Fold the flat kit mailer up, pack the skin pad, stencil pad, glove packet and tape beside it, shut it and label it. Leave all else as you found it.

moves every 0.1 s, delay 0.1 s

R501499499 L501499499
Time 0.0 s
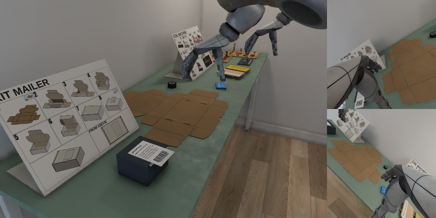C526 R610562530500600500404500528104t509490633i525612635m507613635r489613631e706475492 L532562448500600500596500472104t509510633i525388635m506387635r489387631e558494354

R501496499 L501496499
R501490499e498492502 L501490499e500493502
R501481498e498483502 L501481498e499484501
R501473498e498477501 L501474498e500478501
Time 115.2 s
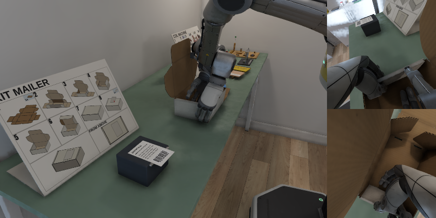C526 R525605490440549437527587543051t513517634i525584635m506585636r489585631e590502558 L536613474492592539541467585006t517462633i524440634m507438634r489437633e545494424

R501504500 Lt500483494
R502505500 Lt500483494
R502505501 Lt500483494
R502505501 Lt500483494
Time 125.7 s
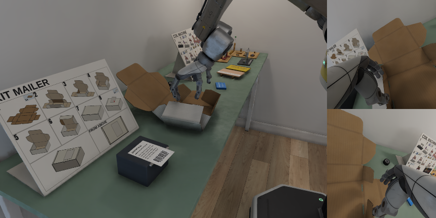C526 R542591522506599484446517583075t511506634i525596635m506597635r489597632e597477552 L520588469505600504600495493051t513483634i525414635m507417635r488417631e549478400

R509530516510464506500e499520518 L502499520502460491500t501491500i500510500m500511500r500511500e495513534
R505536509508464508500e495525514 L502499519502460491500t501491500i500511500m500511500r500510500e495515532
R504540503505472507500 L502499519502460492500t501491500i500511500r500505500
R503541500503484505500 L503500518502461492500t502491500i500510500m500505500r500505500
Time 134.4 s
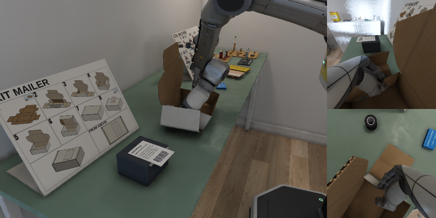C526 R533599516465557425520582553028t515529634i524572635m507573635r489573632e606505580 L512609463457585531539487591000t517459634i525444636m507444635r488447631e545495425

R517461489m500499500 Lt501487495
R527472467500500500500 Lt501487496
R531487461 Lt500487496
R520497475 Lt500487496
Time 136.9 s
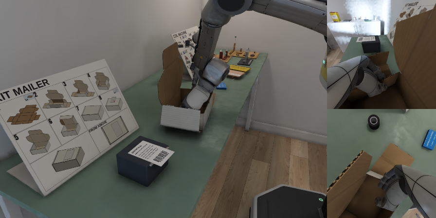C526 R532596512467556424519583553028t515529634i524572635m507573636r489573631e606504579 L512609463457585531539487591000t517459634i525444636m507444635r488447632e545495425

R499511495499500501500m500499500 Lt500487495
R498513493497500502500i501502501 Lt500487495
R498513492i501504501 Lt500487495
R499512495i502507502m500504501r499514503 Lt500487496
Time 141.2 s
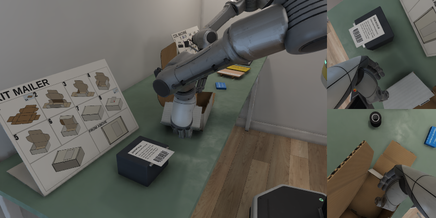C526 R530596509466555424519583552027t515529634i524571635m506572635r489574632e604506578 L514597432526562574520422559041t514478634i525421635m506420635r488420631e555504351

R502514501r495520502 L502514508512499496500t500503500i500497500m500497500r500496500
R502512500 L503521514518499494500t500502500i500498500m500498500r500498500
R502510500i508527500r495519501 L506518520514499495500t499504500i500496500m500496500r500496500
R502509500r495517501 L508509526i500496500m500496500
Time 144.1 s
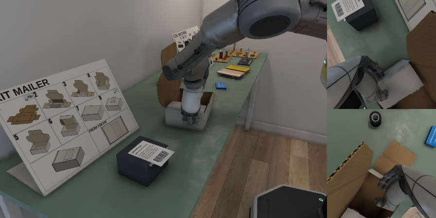C526 R531596509466554423518584551028t515529634i525572636m506572636r489572632e604506579 L524601460525561575519421558040t514475633i525420635m506418635r488422631e545502373

L499504497504500500500t500497500m500503500r500503500
Ri504516501r499508501 L501504502495500502500t500497500i500503500m500504500r500503500
R502508502 L501505504492500503500t500497500i500504500m500504500r500503500
L501505505487500504500t500497500r500503500
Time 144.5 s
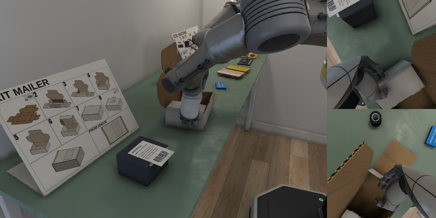C526 R531596509466554423518584551028t515529634i525572636m506572636r489572631e605506579 L523602458526557578518418554033t515472633i525424635m506422635r488425631e547507366

Rr498509501 L502503506482500506500t500495499i500502499m500502500r500503500e492472545
L503501508477500507500t500494499i500502500m500503500r500503500
L503501509474500508500t500494499i500502500
L503503509472500509500t500495499i500503500m500502500e495483568
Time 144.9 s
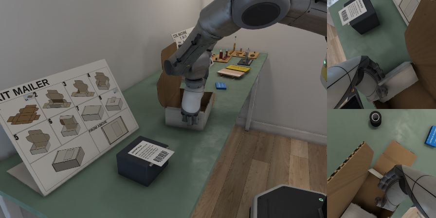C526 R531596509466554423518584551028t515529634i525572635m506572636r489572631e605506579 L524604460520576561524436573027t515469633i525427635m506425635r488429631e544498381

L503505509470500511500t500496499i500503499m500502499r500501500e497493572
L502508508473500510500t499497500m500502500r500502500e500499570
L501509507478500508500t499497500e502505559
L501509504484500506500t499496499i499503500e501510541
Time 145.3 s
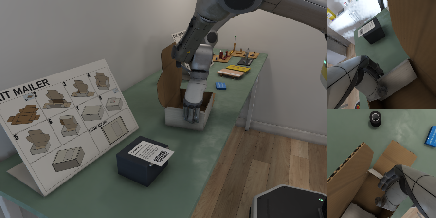C526 R531596509466554423518584551028t515529634i525572635m506572636r489572631e604506579 L524606461510595529530470590023t516467633i525428634m506427635r488429632e543493407

L501510503489500504500t499495499i499504500m500502500r500503499
L500509501494500502500t499494498i499505499m500503499
L500508500t499494499i500506499m500504499r500503499
L500506499t498494499i500506499
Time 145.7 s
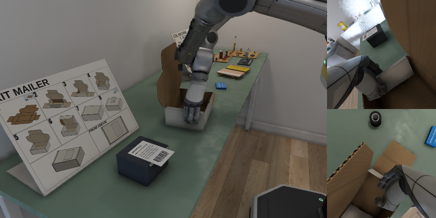C526 R531596510466554423518584551028t515529634i525572635m506572636r489572631e605506579 L524610461506599516532483593017t516463632i524430635m506429634r488431631e543495419

Rr498510502 L499505499501499500500t498494499i500506499m500503500r500503499
L499504499502500500500t498493498i499507498m500504499
L499504499502500500500t498493498i499508498m500504499
L499503499502500499500t497493497m500504499r500502500
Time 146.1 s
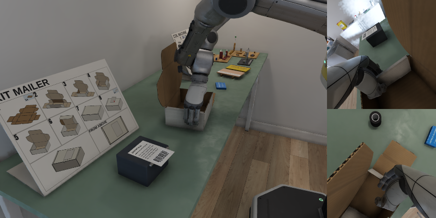C526 R531596510466554423518584551028t515529634i525572635m506572636r489573631e605506579 L524611460506598517531482593009t517459632i524433634m506432634r488433630e543496418

Ri504516501 L500503500502500499500t497493497i499507498m500504499r500500501
L500503500t497492497i499507498
L500502501501500500500t497491497i499508498r500501500
L500502501t497490496m500503499
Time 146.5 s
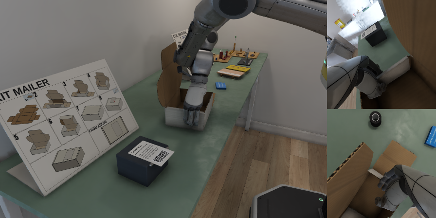C526 R531596510466554423518584551028t515529634i525572635m506572636r489573632e605506579 L524611460506598519531480593006t517457631i524436634m507435633r488433631e542497416

Lt497488496i499509498m500504499r500502499
Lt497487495i499510497
Lt497486495m500505499
Lt497484494i499511497r500501500
Ri504515502r498509501 L500502501502500499500t496483493i499512496m499506498
L500502500504500499500t497482493i499513496m499507498r500502500
L499502499506500498500t496480492i498514495
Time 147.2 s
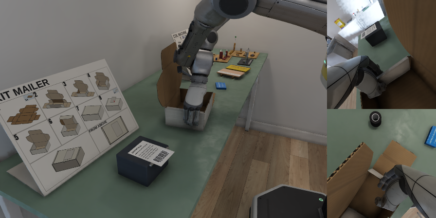C526 R531596510466554423518584551028t515529634i525572636m506572636r489573632e605506579 L524611460507598520531479593005t518457632i524436634m507435634r488435630e542496415

L499502499507500498500t496479491r500503499
L499501499507500498500t497477490
L500501499506500498500t497475488i499515494m500508497
Ri503515501 L500501499505500498500t497474488i499516494
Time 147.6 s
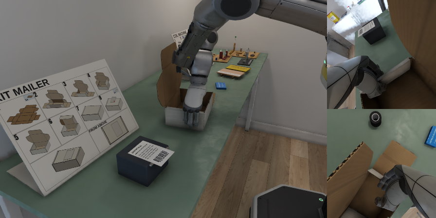C526 R531596510466554423518584551028t515529634i525572636m506572636r489572631e605506579 L523611459509595529530470591005t517458632i524437634m506436634r488436630e542497409

Lt497472487i498516494
L500501501498500500500t497471486m500509497
L500503502493500502500t497470485
Ri503515500 L501504503491500503500t497469484i497517493r500502500
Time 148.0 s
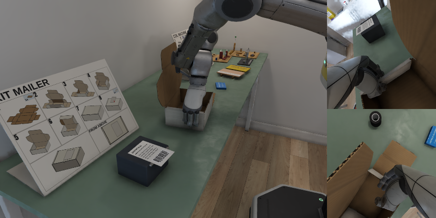C526 R531596510466554423518584551028t515529634i525572636m506572636r489572631e605506579 L523611459510595531530467590005t517459633i525438634m507437634r488437630e541497407

L501505503490500504500t497469484
L501506503490500503500t497469484r500503499
Rr497510502 L501508502490500503500t496470485e500514522
L501509502490500503500t496470485m499509496e499518520
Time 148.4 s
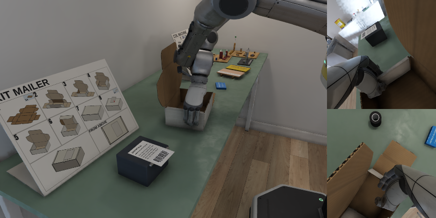C526 R531596510466554423518584551027t515529634i525571635m506572636r489572631e604506579 L523611460506598519531480593004t517457632i524438634m507437634r488437630e542497417

L501510502490500504500t503469484i498518492
Ri504516502 L501511502489500504500t503469484
Rr498509501 L501513502489500503500t503470484
L500513501492500502500t503470485i499519492
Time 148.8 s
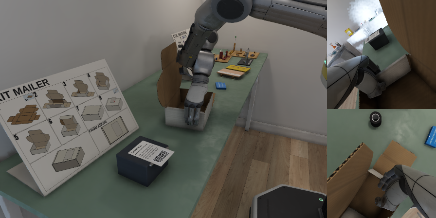C526 R531596510466554423518584551028t515529634i525572635m506572636r488573632e604506579 L524612460500600503532497595003t518456632i523437634m507437634r488437630e543500425

L500512500t503471485r500503499
Ri503514502 Lt503471485
Lt503471485
Lt503471485
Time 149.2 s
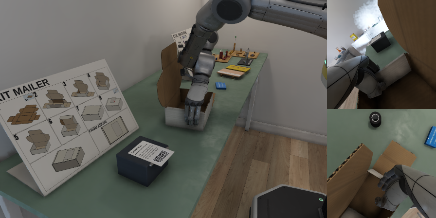C526 R531596510466554423517584551028t515529634i525573635m506572636r488573631e604506579 L524612460498600496532504595003t518455631i523437634m507436634r488436630e544502430

Ri503513501 Lt503471485
Lt503472486
Lt502479491i499515494m500507497r500502500
Ri503513501 Lt501486495i500510496m500505498r500501500
Lt500491497i500508498m500504499
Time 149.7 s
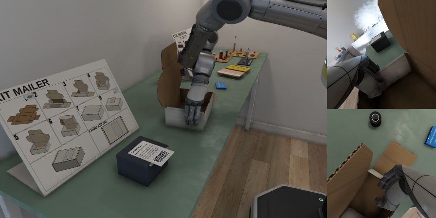C526 R531596510466554423518584551028t515529634i525573636m506572636r488572631e604506579 L524612460498600496532504595003t518456631i524437634m507436634r488435631e544502430

Ri503512501 Lt500494499i500506499m499503500
Lt500495499i499505499m499502500r501500500
Ri503513501 L500506500t500497499i499504499m500501500
Rr499510502 Lt500497499i499503499
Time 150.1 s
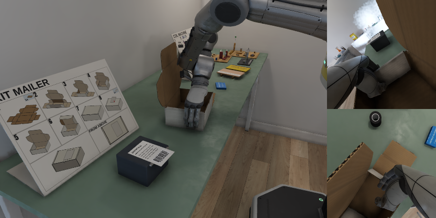C526 R531596510466554423518584551027t515529634i525572636m506572636r488572631e605506579 L524614460499600496532504595005t517458633i525437635m506436635r489435631e544503430

L500505500499500501500t500498499i500502499r500499500
Ri503514501r499511502 L500505500t500498500
Lt500498500m500501500
L500503499499500500500
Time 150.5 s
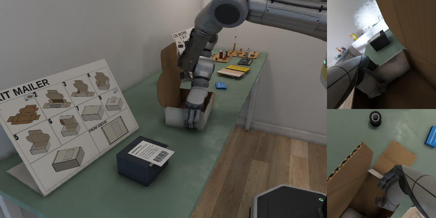C526 R531596510466554423518584551027t515529634i525571635m506572636r489572632e605506579 L524616460498600495532505595006t517458633i525436635m507435635r489434631e544504431

hold
hold
Ri503515501
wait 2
L499501498502500500500t500499500i500501500
